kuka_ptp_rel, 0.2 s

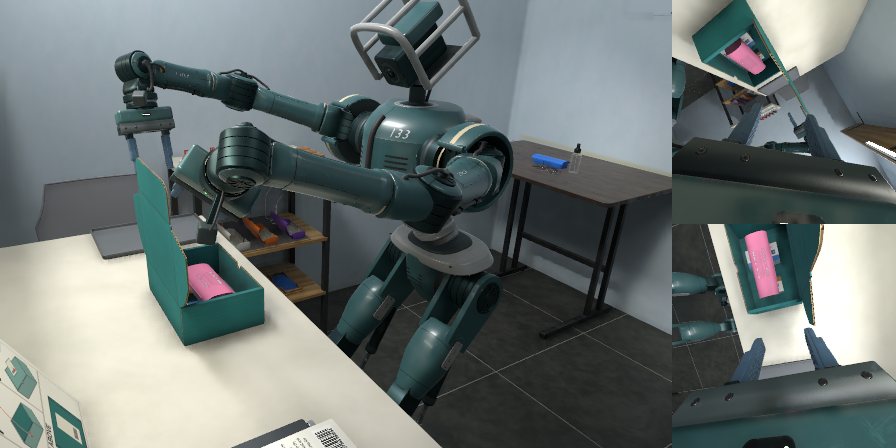R joints 109 29 -95 52 -62 98 -63, 583 -200 1059, -3 31 -95, 100 0 -3, 56. L joints 94 32 -67 42 -51 93 67, 611 183 1100, 2 -84 -54, 73 -35 59, 60. Torso joints 318. Base. Camera 848 943 1374, -50 -78 -37, -85 53 3

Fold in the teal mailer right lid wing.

R: PTP_REL {A1 -1.20, A2 -6.51, A3 -0.18, A4 -13.16, A5 -0.84, A6 2.18, A7 -6.34}
L: PTP_REL {A1 0.80, A2 -5.39, A3 -0.63, A4 -9.80, A5 3.84, A6 2.24, A7 16.26}
